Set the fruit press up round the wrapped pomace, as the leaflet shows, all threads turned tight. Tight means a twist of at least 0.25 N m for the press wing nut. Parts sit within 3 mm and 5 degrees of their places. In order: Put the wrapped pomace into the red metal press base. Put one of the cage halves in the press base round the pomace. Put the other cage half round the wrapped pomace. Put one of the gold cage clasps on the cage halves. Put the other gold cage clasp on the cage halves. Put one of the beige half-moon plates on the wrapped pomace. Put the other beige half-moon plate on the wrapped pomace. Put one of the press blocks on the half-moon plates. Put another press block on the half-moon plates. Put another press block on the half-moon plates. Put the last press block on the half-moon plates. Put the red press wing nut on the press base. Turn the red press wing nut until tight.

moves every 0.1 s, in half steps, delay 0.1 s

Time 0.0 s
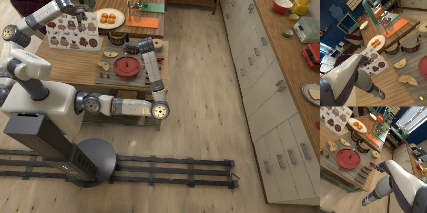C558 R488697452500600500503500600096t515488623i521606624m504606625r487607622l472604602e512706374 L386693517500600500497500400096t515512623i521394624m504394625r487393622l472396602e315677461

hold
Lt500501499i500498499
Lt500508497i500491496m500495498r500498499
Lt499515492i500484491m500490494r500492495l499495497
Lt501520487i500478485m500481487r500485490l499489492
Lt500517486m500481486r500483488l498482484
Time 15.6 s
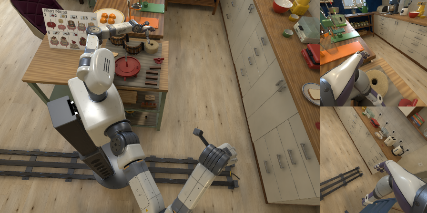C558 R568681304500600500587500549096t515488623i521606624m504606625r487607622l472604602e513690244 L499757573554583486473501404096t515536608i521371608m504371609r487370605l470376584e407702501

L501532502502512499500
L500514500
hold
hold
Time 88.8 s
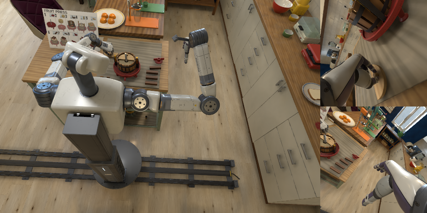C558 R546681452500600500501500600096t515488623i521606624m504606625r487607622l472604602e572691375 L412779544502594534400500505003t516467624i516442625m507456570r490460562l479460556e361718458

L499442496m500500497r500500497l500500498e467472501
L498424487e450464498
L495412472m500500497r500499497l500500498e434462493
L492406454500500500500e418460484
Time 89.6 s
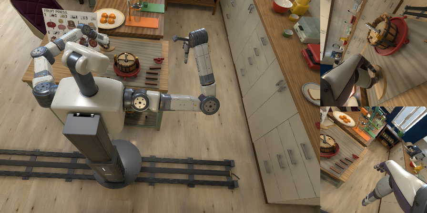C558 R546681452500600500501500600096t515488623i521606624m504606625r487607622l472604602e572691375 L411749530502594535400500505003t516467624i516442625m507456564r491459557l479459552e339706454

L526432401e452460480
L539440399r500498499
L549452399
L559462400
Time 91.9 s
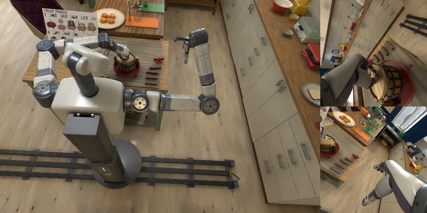C558 R546681452500600500501500600096t515488623i521606624m504606625r487607622l472604602e572691375 L452739494501594535400500504004t516467624i516442625m507455563r490457556l478459551e348698459

L501508504507500500500
L501512504507500500500
L502516503506500498500
L501518502
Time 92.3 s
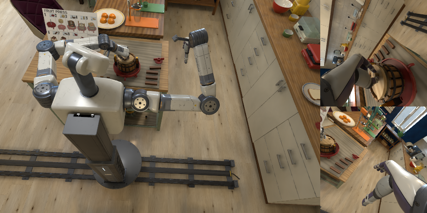C558 R546681452500600500501500600096t515488623i521606624m504606625r487607622l472604602e572691375 L452741495501592538400500504004t516467624i516442625m507455563r490457556l478459551e348699459

L500520500
L500522500
L500524500
L500522500
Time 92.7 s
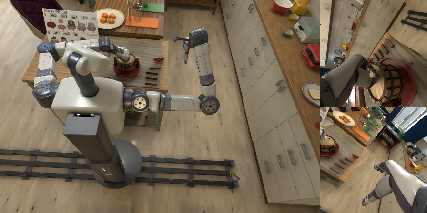C558 R546681452500600500501500600096t515488623i521606624m504606625r487607622l472604602e572691375 L452746495502592539400501504004t516467624i516442625m507455563r490457556l478459551e348702458

L500518500
L500514500
L500510500
hold
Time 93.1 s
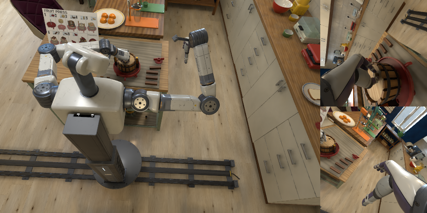C558 R546681452500600500501500600096t515488623i521606624m504606625r487607622l472604602e572691375 L452749495502592539400501504004t516467624i516442625m507455563r490457556l478459551e348704458

hold
Lt500493498i501508498
L500500500t500498499i500503499
Lt500501500i500499500
L500498500t501503500i500497500
Lt500505500i499495500
Lt500508500i499490500m500502503r500502504l500501502
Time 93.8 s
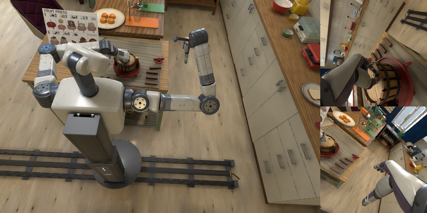C558 R546681452500600500501500600096t515488623i521606624m504606625r487607622l472604602e572691375 L452749495502592539400501504008t515470624i516439626m507455563r490457556l478459551e348704458

Lt499505500i499492500m500501504l500502505
Lt500502500m499500506r500502507l500501504
Lm500500504r500500504
Rm500499500 Lm500502505r500500503l500500502
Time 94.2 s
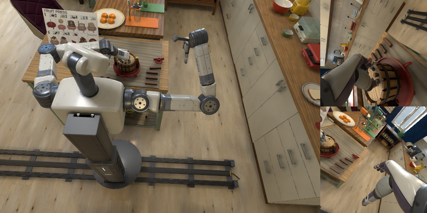C558 R546681452500600500501500600096t515488623i521606624m504606625r487607622l472604602e572691375 L452749495502592539400501504017t515475624i515431626m506456568r490459562l478460556e348704458

Ri498500500m500485500r500492501l500499501 Lm500502504r500500502
Ri496500500m500453485r500462496l502480507 Lm500501504r500500502
Ri495500500m501444465r502437471l505448499 Lr500500502l501500502
Rm502457453r502445450l507437472 Lr500500502
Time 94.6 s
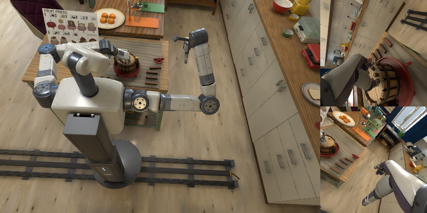C558 R546681452500600500501500600081t515488623i518606624m504562612r487568617l473582609e572691375 L452749495502592539400501504015t515475624i515431626m507458573r490459564l478460557e348704458

Ri498500500m502481463r502472451l505457452 Lm499499501
Rr501495472 Lr500501501l500500501
Rl500500481 Lm500499501l500501501
Rr500501497 Lm500499501
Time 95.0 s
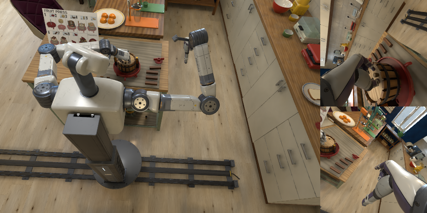C558 R546681452500600500501500600072t515488623i516605624m506544575r490540569l478539563e572691375 L452749495502592539400501504016t515475624i515431626m506457573r490460566l479460559e348704458

R497502502501500504500t500511501i499489501r500500498l501500498 L500498500
R492506506502500510500 L500492500
R481518511509500523500t500514501i500487501 L497482500
R468534517514500537500t500512500i500487500 L494470502498498501500
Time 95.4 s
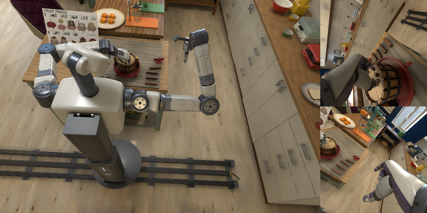C558 R544682453493600503501498600054t515499624i515594625m506543575r490540566l479539560e572693374 L452747495502592539400501504016t515475624i515431626m506456574r490460566l479461559e348703458

R454556525518500546500t500513500i500487500 L481454504498494501500e487466499
R446578531520500549500t500513500i500488500 L462440509496486501500
R441594531519500548500t500512500i500488500 L436436513493478500500
R440602530518500543500t500511500i500493500 L412438518489472498500
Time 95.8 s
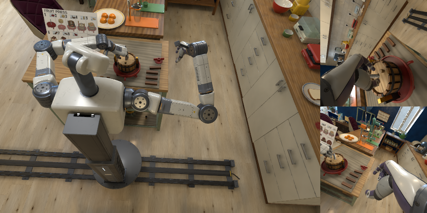C558 R535693458466593512503488599034t515513624i515580625m506543575r490540566l479539560e571700367 L447738496499593537400500498016t515475624i515431626m506456574r490460566l479461559e345698458

R441606531515500536500t500508500i500495500 L393446522487470499500
R444610532513500530500t500502500i500496500 L381454525487468499500
R449614528512500524500t500502500i500497500 L376466526487468499500e420478456
R454614525510500518500t501508498i501490498m500500499r500500499l500500499e485538482 L378472527488468496500
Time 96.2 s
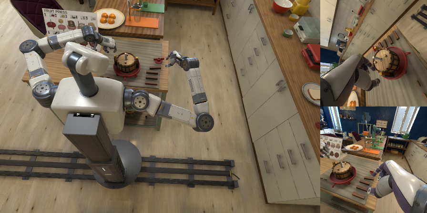C558 R521717465443580521507479598022t515521624i515572625m506543575r490540566l479539560e567711356 L422728500493596528403500474016t515475624i515431626m506456574r490460566l479461559e328692449

R456616524509500509500t500501500i500499500r500500499e488536496 L375478527488468496500
R460616526507502503500t500510498i501489498m500500498r500500498l500501498 L373482528488468496500
R463618524503502498500t499497501i499504501m500500501r500500501l500501500 L370486528489470495500
R467620523503502493500r500500501l500500501 L372488526489470495500
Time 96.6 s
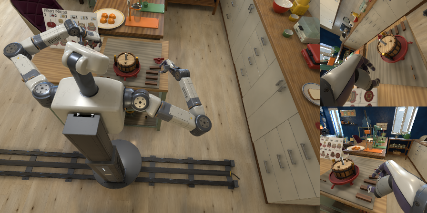C558 R513739470440577524508476597011t515528623i516565624m506543573r490540565l479539559e566715357 L397724504491598519411501454016t515475624i515431626m506456574r490460566l479461559e314691438

R471620521501502487500 L370490528489470495500
R474618518499502481500 L373492528489470495500
R480612517497502478500 L373496528491470494500
R484604516497502478500 L370498528491468494500e465494454
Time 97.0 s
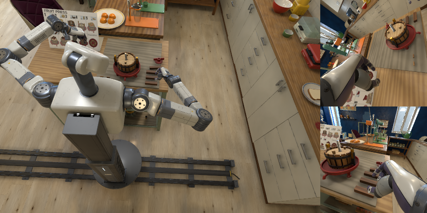C558 R508760473448582525507475597019t515523624i515571625m506543575r490540566l478539560e568714363 L375722508492599511421500439016t515475624i515431626m506456574r490460566l479461559e307691431

R488582511496502481500 L370498528491468494500e470490457
R491556504497502485500 L370496528493468493500
R494530502499502491500 L378498525493470493500
L387502523493470493500
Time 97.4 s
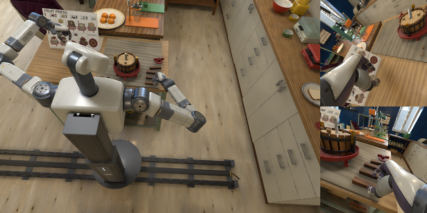C558 R506775475458588524505476597019t515523624i515571625m506543575r490540566l478539560e562729367 L346722514496600503438500421016t515475624i515431626m506456574r490460566l479461559e301690421

L415502518495476493500
L443502513497484495500
L469500507499492498500
L488500504500496500500
